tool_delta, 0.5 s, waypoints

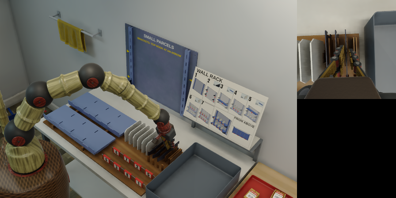R 131 1326 1341, 22 94 26, 75 0 -66, 14. Camera 1425, 0 60 80, 100 -1 0

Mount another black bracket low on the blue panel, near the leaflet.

R495500510500500500500
